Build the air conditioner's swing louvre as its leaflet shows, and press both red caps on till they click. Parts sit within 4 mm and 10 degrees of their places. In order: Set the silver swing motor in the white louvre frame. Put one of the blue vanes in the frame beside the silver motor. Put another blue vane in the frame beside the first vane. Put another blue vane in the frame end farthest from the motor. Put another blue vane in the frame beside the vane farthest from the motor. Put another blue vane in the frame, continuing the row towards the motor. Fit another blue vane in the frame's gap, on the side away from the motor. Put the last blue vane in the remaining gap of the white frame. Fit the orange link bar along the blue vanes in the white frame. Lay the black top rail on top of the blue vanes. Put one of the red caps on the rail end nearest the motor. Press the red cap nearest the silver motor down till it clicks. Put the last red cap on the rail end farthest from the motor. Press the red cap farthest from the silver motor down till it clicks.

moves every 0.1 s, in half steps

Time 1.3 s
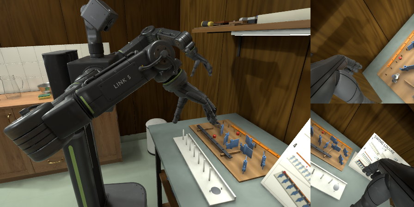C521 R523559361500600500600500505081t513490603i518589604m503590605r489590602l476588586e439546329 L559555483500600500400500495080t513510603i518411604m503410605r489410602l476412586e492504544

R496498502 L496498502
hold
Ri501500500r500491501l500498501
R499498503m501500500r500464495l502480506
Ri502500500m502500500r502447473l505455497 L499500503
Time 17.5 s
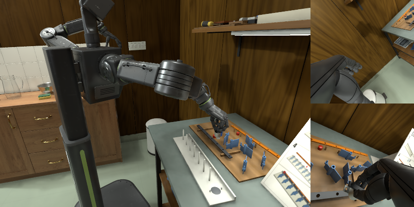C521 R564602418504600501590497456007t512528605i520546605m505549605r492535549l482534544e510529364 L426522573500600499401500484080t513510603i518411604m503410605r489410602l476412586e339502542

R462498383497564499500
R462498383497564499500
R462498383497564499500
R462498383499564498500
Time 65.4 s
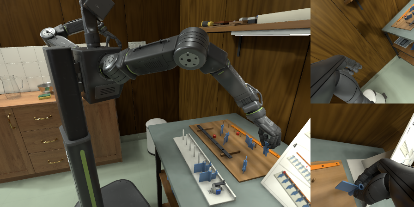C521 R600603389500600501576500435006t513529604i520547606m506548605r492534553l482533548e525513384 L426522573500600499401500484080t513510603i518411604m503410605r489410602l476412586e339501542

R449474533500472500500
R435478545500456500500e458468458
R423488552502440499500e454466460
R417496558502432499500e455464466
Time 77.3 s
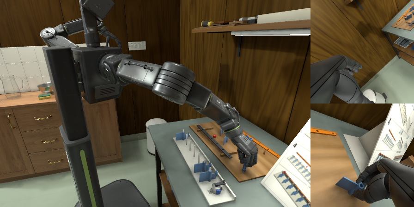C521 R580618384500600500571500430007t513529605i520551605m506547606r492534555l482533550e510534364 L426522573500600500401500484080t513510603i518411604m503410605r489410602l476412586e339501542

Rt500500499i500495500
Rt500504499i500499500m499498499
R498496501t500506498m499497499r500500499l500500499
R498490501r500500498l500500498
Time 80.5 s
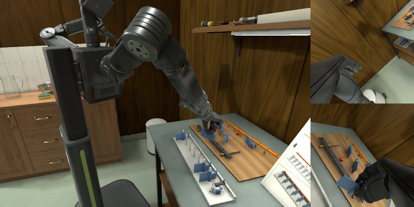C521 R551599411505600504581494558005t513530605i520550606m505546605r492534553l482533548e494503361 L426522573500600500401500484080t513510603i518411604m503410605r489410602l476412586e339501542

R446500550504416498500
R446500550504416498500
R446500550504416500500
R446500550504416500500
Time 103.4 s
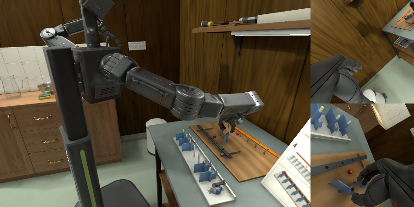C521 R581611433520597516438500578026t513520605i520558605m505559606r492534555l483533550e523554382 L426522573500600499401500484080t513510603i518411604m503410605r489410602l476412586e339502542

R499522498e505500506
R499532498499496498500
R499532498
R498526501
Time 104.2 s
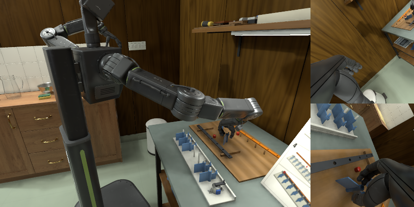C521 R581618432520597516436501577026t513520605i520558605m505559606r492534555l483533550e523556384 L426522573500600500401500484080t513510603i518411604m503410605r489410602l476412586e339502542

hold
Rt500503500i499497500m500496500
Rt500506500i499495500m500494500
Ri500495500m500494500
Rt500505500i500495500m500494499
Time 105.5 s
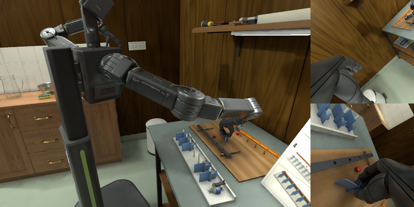C521 R581618433520597516436501577006t513529605i520548605m505547605r492534554l482533549e523556384 L426522573500600499401500484080t513510603i518411604m503410605r489410602l476412586e339502542

R497480499
R497466499
R497452499i500498499r499501499e500472487
R497442499e502466486
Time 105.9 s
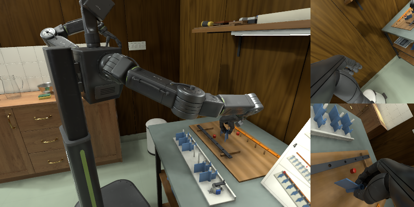C521 R581613433520597516436501577006t513529604i520549605m505547605r492534553l482533548e523554383 L426522573500600499401500484080t513510603i518411604m503410605r489410602l476412586e339502542

R497438499
R497446499
R498458501
R499474498
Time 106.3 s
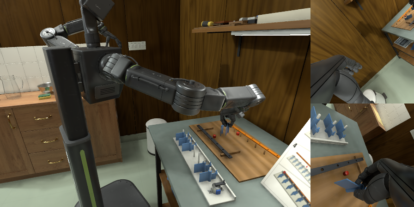C521 R581604433521597516436501577006t513529604i520548605m505547605r491534553l482533548e523549381 L426522573500600499401500484080t513510603i518411604m503410605r489410602l476412586e339502542

hold
hold
hold
R483490493502504499500
R467480483502510499500
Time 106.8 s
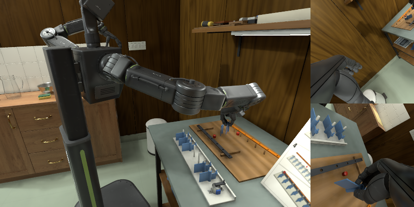C521 R581603432521597516436501577006t513529604i520548605m505547605r491534553l482533548e523548380 L426522573500600499401500484080t513510603i518411604m503410605r489410602l476412586e339502542

R442478468500520500500
R424480457500532500500
R407488449501544502500t501503499m500498499l500501499
R397494443502552504500
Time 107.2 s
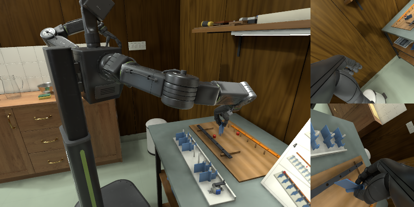C521 R570600426524596512450501586006t513529604i520548605m505547605r491534553l482533548e513537367 L426522573500600499401500484080t513510603i518411604m503410605r489410602l476412586e339502542

R392498441504558505500e405380437
R392500441504558503500e404386453
R392500441504558503500e403400465
R396500441502556504500e406412474
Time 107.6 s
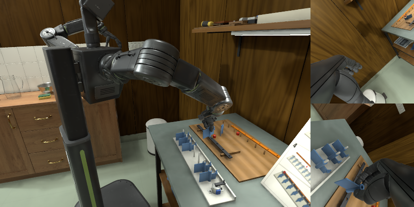C521 R555600418525596507476500597006t513529604i520548605m505547605r491534553l482534547e497517358 L426522573500600499401500484080t513510603i518411604m503410605r489410602l476412586e339502542

R406500448502552504500
R421500456504544503500
R442510468503532501500
R464516480501520502500
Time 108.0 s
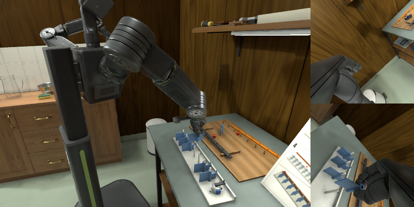C521 R539600408526597500507498600006t513529604i520548605m505547605r491534553l482534547e483508355 L426522573500600499401500484080t513510603i518411604m503410605r489410602l476412586e339502542

R480516490
hold
R497504499
hold
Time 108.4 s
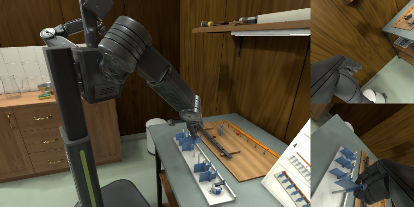C521 R536602407525597499511498599006t513529604i520548605m505547605r491534553l482534547e482508354 L426522573500600500401500484080t513510603i518411604m503410605r489410602l476412586e339502542

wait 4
R501500502
hold
hold
hold
R501500497499498503500
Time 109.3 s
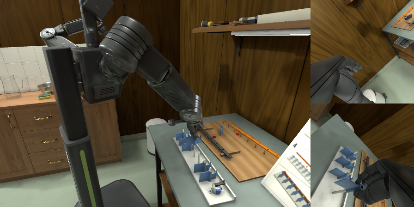C521 R536602407525597499511498599006t513529604i520548605m505547605r491534553l482534547e482508354 L426522573500600500401500484080t513510603i518411604m503410605r489410602l476412586e339502542

R503500496498496505500
R503502496
R502504499
R500506500
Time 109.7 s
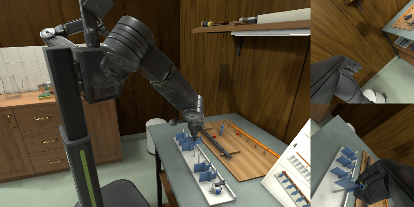C521 R537603407522597499510499600006t513529604i520548605m505547605r491534553l482534547e484508355 L426522573500600500401500484080t513510603i518411604m503410605r489410602l476412586e339502542

R500508500
R500510500
R500512500
hold
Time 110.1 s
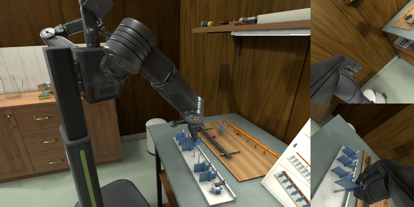C521 R537604407522597499509499600006t513529604i520548605m505547605r491534553l482534547e485509355 L426522573500600500401500484080t513510603i518411604m503410605r489410602l476412586e339502542

hold
hold
hold
R498506501
R498516501499500498500
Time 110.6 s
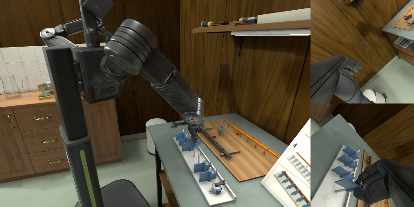C521 R537605407522597499510499600006t513529604i520548605m505547605r491534553l482534547e485509355 L426522573500600500401500484080t513510603i518411604m503410605r489410602l476412586e339502542

R498526501
R498534501496500497500
R498540501
R498542501
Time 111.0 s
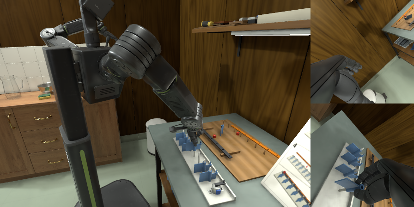C521 R537610407523597497510500600006t513529604i520548605m505547605r491534553l482534547e487512355 L426522573500600500401500484080t513510603i518411604m503410605r489410602l476412586e339502542

R498540501499500498500
R497536499
R497528499
R498520501
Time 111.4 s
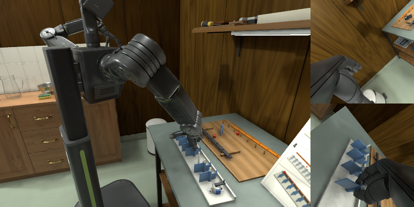C521 R537616407524597497509500600006t513529604i520549605m505547605r491534553l482534547e490517354 L426522573500600500401500484080t513510603i518411604m503410605r489410602l476412586e339502542

R498512501
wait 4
Rt501502500i500499500
Rt500501500m500499500
Rt500499500i500501500m500501500
Rt500499500i500502500m500502500
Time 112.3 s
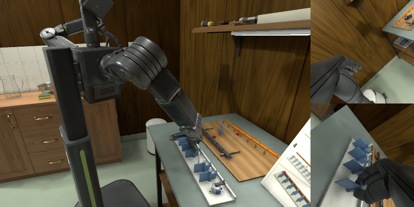C521 R537618407524597497510501600007t513529605i520549605m505547605r491534553l482534547e490518354 L426522573500600500401500484080t513510603i518411604m503410605r489410602l476412586e339502542

Rt500498500i500503500m500502500
Rt500497500i500503500m500503500
Rt500494500i500505500m500508500
Rt500494500i500507500m500509500r500500501l500500501
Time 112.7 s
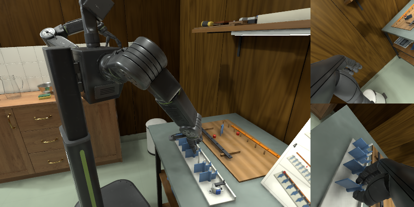C521 R536618407524597497510501600015t513525604i520553605m505552605r491534553l482534547e490518354 L426522573500600500401500484080t513510603i518411604m503410605r489410602l476412586e339502542

Rt500495500m500507500r500500502l500499502
hold
hold
Rr500500501l501500501
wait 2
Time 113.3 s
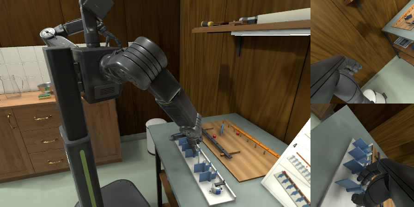C521 R536618407524597497510501600026t513520604i520558605m505558605r491534555l482533550e490518354 L426522573500600500401500484080t513510603i518411604m503410605r489410602l476412586e339502542

R500478500
R503456501
R513434514500492500500
R527428529500482500500
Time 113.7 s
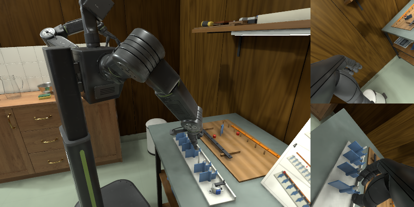C521 R538611408524597498508501600026t513520604i520558605m505558605r491534555l482533550e489514355 L426522573500600500401500484080t513510603i518411604m503410605r489410602l476412586e339502542

R552446553500468500500e537496518
R572470572500458500500
R586490583502450499500
R591498587502448499500
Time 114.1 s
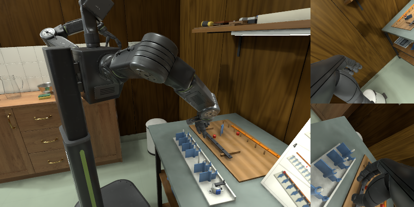C521 R549606420524597504483500598026t513520604i520558605m505558605r491534555l482533550e498517358 L426522573500600500401500484080t513510603i518411604m503410605r489410602l476412586e339502542

R589498588502446499500
R589498588501446497500
R589498588501448497500
R589500588501448497500
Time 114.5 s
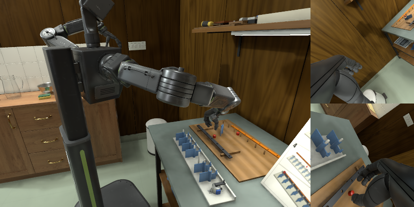C521 R565606435522597512453500588026t513520604i520558605m505559605r491534555l482533550e512537366 L426522573500600500401500484080t513510603i518411604m503410605r489410602l476412586e339502542

R589500588501448497500e584612615
R585500585501450497500e584580633
R576502579499454498500e579540637
R562504570499460498500e570498628
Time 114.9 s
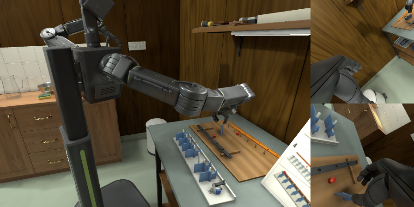C521 R579607448517597519430499571026t513520604i520558605m505559605r491534555l482533550e526553386 L426522573500600500401500484080t513510603i518411604m503410605r489410602l476412586e339502542

R540514547498474496500e550478591
R525522524500486496500e530482557
R509520505e514488524
Re507496510
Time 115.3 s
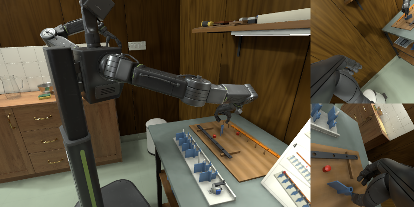C521 R583610453516597520424499565026t513520604i520558605m505559605r491534555l482533550e532550399 L426522573500600500401500484080t513510603i518411604m503410605r489410602l476412586e339502542

R499504498499500498500
hold
hold
hold
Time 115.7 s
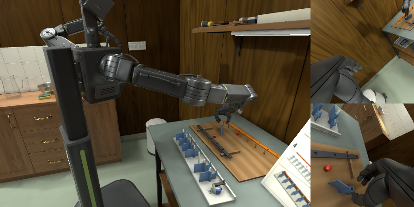C521 R583610453517597520424500565026t513520604i520558605m505559605r491534555l482533550e532550399 L426522573500600499401500484080t513510603i518411604m503410605r489410602l476412586e339502542

hold
hold
R496498497
hold
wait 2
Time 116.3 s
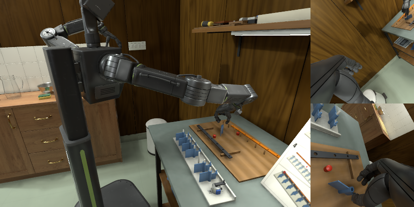C521 R583610453517597520424500565026t513520604i520558605m505559605r491534555l482533550e532550398 L426522573500600499401500484080t513510603i518411604m503410605r489410602l476412586e339502542

R499512498
R500524500499498498500e504504513
R500534500e503506516
R498534501
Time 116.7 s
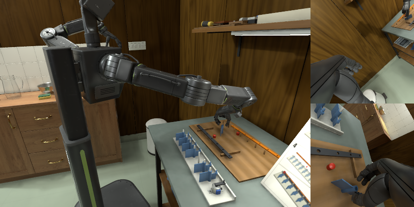C521 R583614453517597520423501564026t513520604i520558605m505559605r491534555l482533550e533551400 L426522573500600499401500484080t513510603i518411604m503410605r489410602l476412586e339502542

R497528499
R497518499
hold
hold
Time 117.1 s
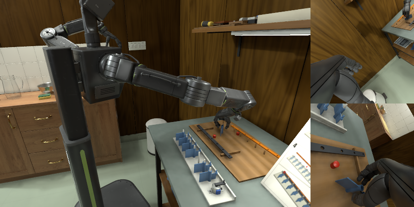C521 R583618453517597520423501564026t513520604i520558605m505559605r491534555l482533550e533552401 L426522573500600499401500484080t513510603i518411604m503410605r489410602l476412586e339502542

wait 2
Rt500505500i500495500m500495500
hold
Rt500505500i499495500m500495500
R499500498t500504500i499495500m500495500
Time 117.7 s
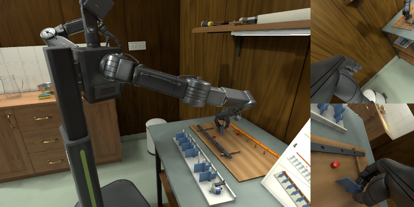C521 R583618453517597519423501564016t513525604i520554605m505554605r491534555l482533550e533552401 L426522573500600499401500484080t513510603i518411604m503410605r489410602l476412586e339502542

Rt500504500i500495500m500495500
Rt500504500i500495500m500495500
Rt500504500i500495500m500495500
Rt500505500i500495500m500494500
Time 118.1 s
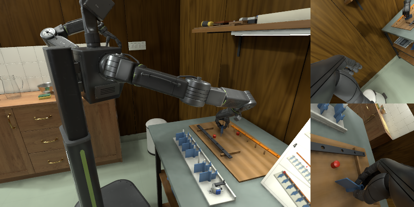C521 R583618453517597519423501564008t513528605i520549606m505549606r491534555l482533550e533552401 L426522573500600499401500484080t513510603i518411604m503410605r489410602l476412586e339502542

Rt500502499i500499499m500499499
Rt500504499i499499499m500499499r500500499l500500499
R498494501r500500498l500500498
R498488501t500504499
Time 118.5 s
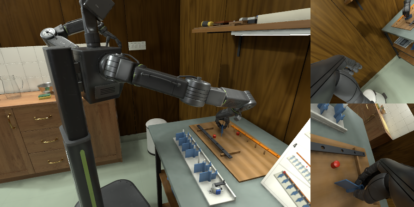C521 R583618453517597519423501564007t513529605i520548605m506548606r491534555l482533549e533552401 L426522573500600499401500484080t513510603i518411604m503410605r489410602l476412586e339502542

R497474499
R497458499
R499444498e501470484
R499438498e501466484
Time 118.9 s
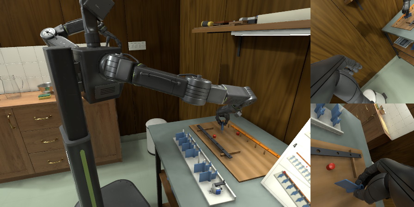C521 R583612453517597519423501564006t513529605i520548605m506548606r491534553l482533548e533549399 L426522573500600499401500484080t513510603i518411604m503410605r489410602l476412586e339502542

R497442499e506466488
R497452499e502474490
R498466501e503480496
hold
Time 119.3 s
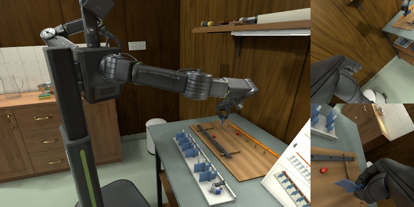C521 R583604453517597519423501564006t513529605i520548605m506548606r491534553l482533548e533544397 L426522573500600499401500484080t513510603i518411604m503410605r489410602l476412586e339502542

R499492498
hold
hold
hold
R487490486500502500500
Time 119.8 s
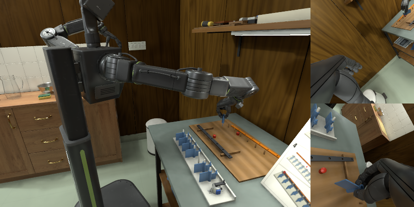C521 R583603453517597519423501564006t513529605i520548605m506548606r491534553l482533548e533544397 L426522573500600499401500484080t513510603i518411604m503410605r489410602l476412586e339502542

R475480472500506500500
R461478450498516501500
R447480432499528503500
R434488418499538503500
